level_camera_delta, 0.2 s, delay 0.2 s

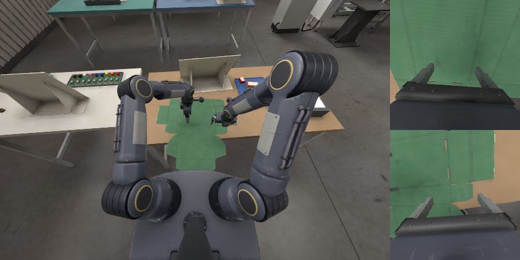R 162 679 437, -5 96 29, 100 6 -2, 110. L -46 731 536, 0 100 -1, -3 -1 -100, 102. Base. Head 0 60. Camera 775, 0 87 49, 100 0 0

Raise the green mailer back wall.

R512561501501501500500 L501536503501499500500 B500500500
